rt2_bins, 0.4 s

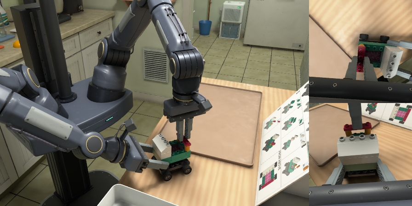R 512 -13 57, 34 80 -49, 92 -39 0, 63. L 544 62 114, 1 1 -100, -39 -92 -1, 13. Base. Camera 936 -464 609, -60 62 -51, 72 69 -1

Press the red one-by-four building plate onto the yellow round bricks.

0 128 128 129 127 128 129 42 128 129 143 128 128 128 224 128 128 128
